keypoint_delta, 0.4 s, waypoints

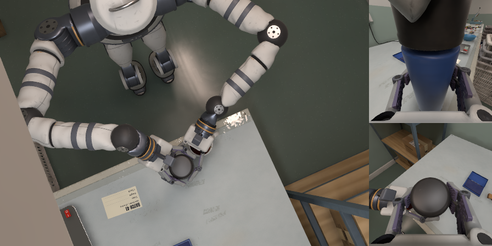R -14 1141 7, 63 70 -32, -45 0 -89, 70. L -26 1248 1, -49 27 -83, -86 0 51, 71. Camera 1378, -1 99 12, 100 1 0

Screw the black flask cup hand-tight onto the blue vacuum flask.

R526501527470501406420500473 L500500500508500494492500504
